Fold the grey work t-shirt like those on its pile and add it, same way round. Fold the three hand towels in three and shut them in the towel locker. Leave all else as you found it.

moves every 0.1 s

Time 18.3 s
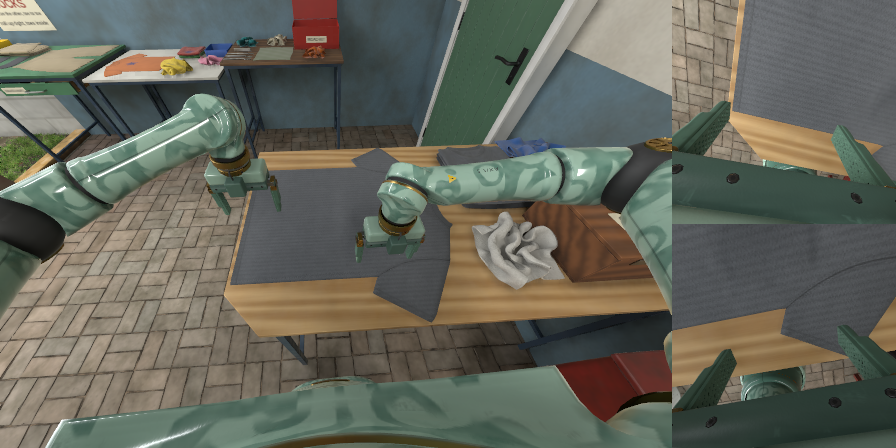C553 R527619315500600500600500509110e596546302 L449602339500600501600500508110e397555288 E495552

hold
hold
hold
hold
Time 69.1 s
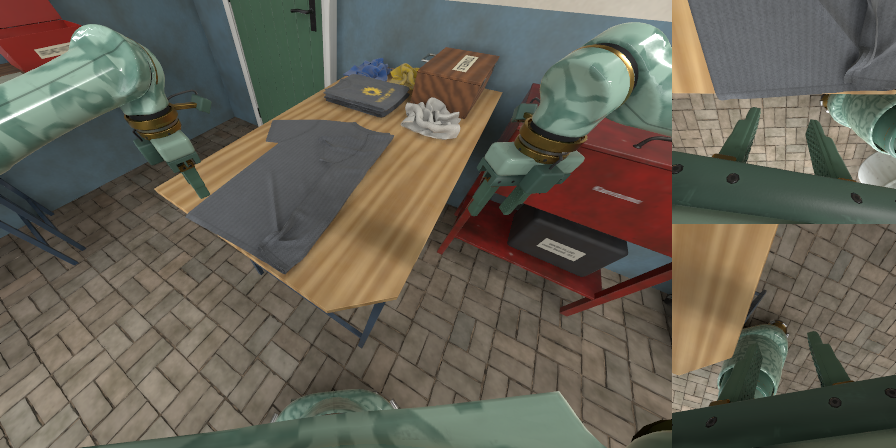C553 R570579318499600500600501505050e627529274 L426582337500600500568500427050e386539277 E495552

B506568444
B507571442
B507571441
B507572440
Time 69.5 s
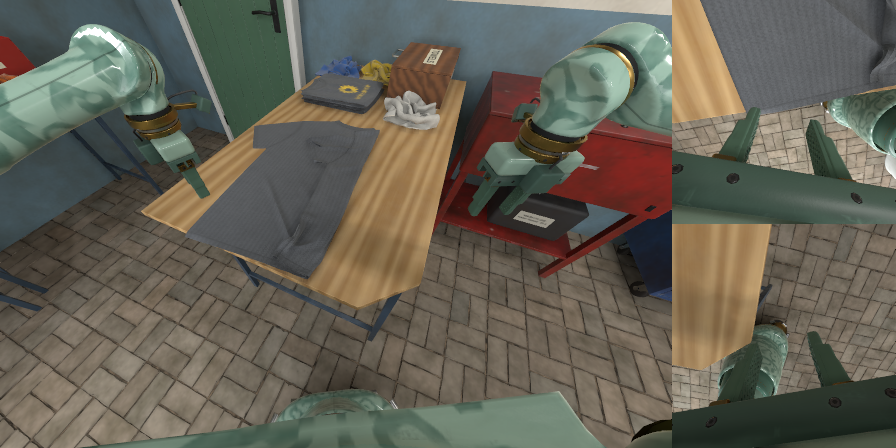C553 R570579317500600500600500505050e628529274 L426582337500600500568500427050e387539276 E495552

B507570442
B506570443
B506571442
B506569444
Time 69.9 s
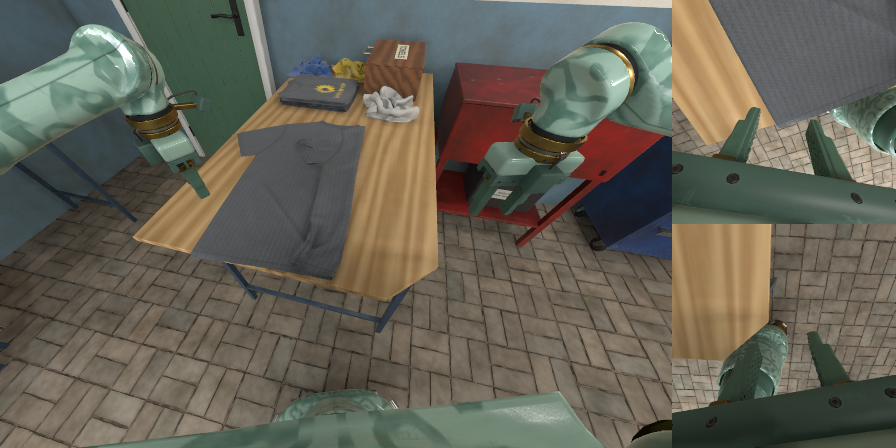C553 R570579318500600500600500505050e628529274 L426582337500600500568500427050e387539277 E495552

B506567445
B506564447
B506562449
B505558453
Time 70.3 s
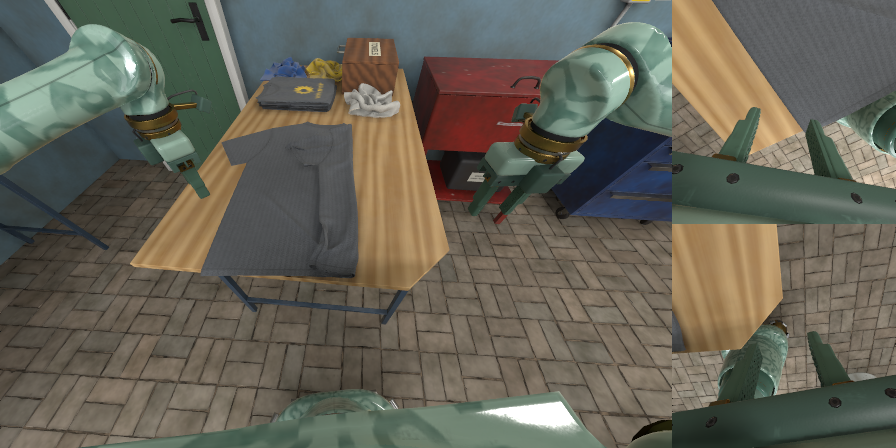C553 R570579317500600500600500505050e627529274 L426582337500600500568500427050e386539277 E495552

B504555455
B504551458
B504546462
B503541466
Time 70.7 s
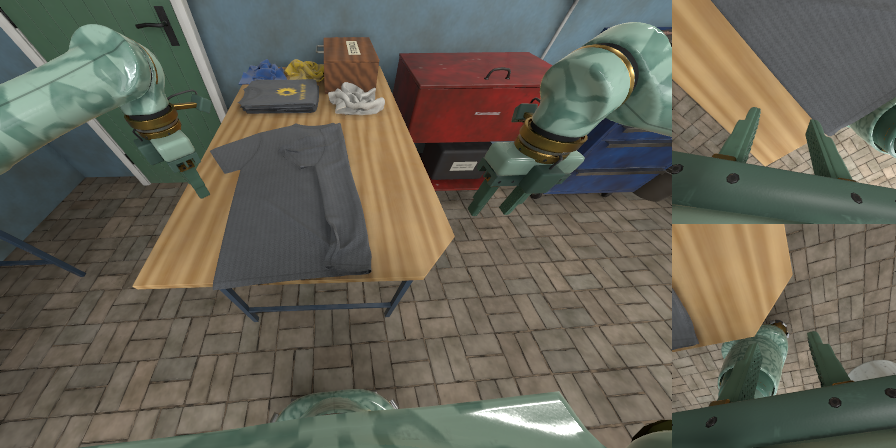C553 R570579317500600500600500505050e627529273 L426582337500600500568500427050e386539277 E495552

B503537470
B502532474
B501526478
B501520483
